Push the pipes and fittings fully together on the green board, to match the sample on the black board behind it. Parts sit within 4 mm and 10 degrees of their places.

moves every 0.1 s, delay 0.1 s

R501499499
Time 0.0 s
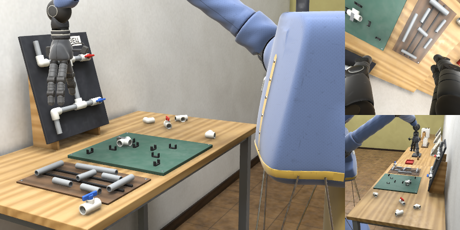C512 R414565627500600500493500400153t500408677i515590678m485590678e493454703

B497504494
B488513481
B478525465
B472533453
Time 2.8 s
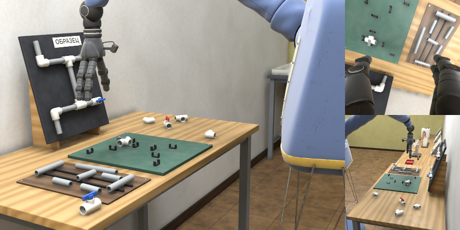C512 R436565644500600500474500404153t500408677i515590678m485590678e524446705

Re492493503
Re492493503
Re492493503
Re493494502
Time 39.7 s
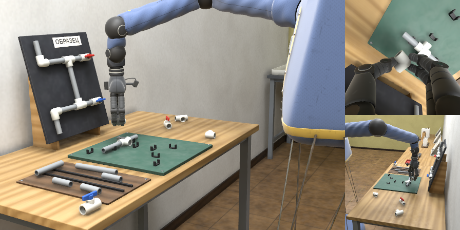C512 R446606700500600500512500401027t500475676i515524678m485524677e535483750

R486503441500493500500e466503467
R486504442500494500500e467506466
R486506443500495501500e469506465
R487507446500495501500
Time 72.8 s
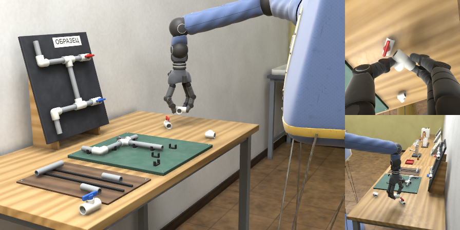C512 R509607765500600501591500541035t500471676i515528678m485529678e609490784

R497495447499530500500
R498496448499531500500
R497497449499531500500e477497495
R496497449499531500500
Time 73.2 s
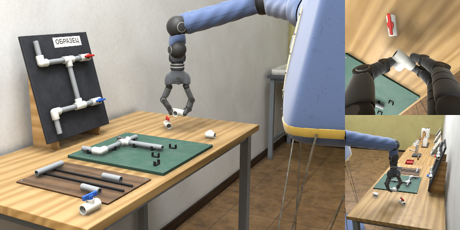C512 R507606743500600501600500495035t500471676i515528678m485529678e600488782

R497498450500531500500
R498499450500531500500
R497499449499531500500e470498491
R497500449499530500500e466498488
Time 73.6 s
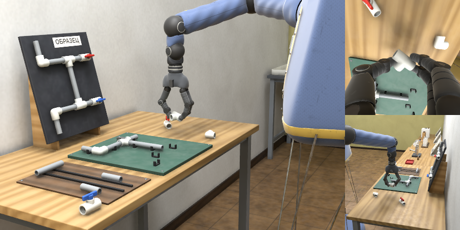C512 R504605721500600501586501450035t500471676i515528678m485529678e586487779

R497500448499530500500e464500486
R497502447499530500500e463503485
R497503447499529500500e461493481
R497504446500528500500e455487475
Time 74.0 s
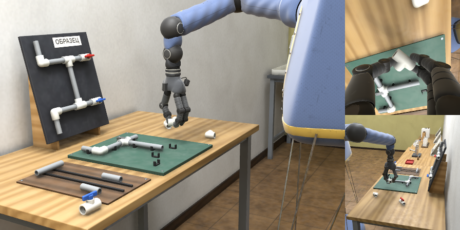C512 R502607698500600501555500416035t500471676i515528678m485529678e567485771

R496505446500526500500e456494475
R497508448499522500500e460504476
R498510454499518500500e465509478
R498510463500513501500
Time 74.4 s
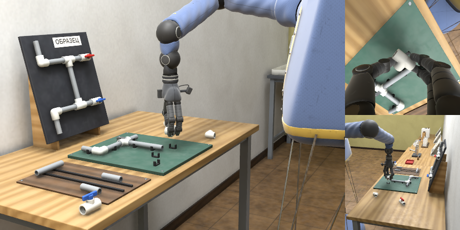C512 R500610675501600501521501402035t500471676i515528678m485529678e546484759

R499510472500509501500
R500510481499505500500
R500509490499502500500
R501505495t500511497i500492498m500489497
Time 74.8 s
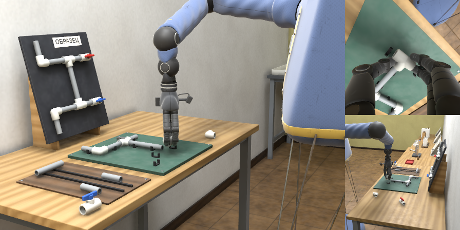C512 R499615664501600501509501400035t500471676i515528678m485529678e539488754

R501502498t500508498i500493498m500491497
hold
hold
Ri500494499
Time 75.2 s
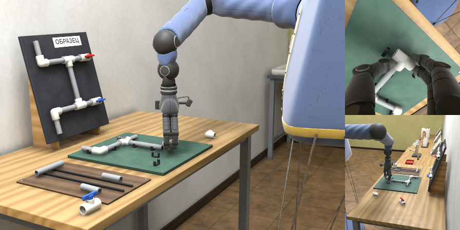C512 R499617664500600500509500400036t500470676i515528678m485529677e538489754

hold
hold
R500500499
R499502499499499500500
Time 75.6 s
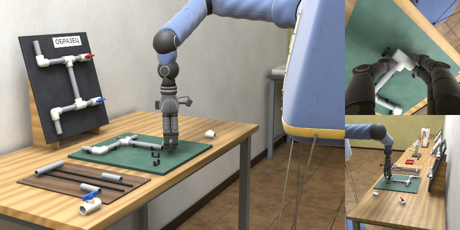C512 R499617664500600500509500400036t500470676i515528678m485529677e538489754

R498503499
R498503500499499501500
R499504500
R500504500
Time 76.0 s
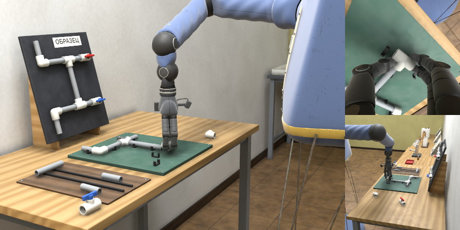C512 R498619664500600499510499401036t500470676i515528678m485529677e539491755

R500504499
R500503499
R500503499
R499502499
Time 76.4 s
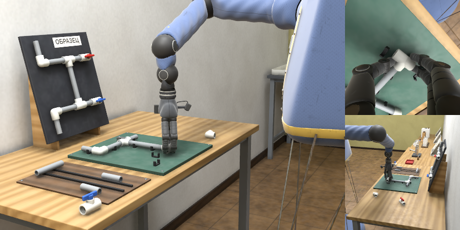C512 R497621664500600499510499401036t500470676i515528678m485529677e539493755

R499500500
R497500501t500510497i500493498
R496500501e501498501
R496500502t500511497i500492498m500489498
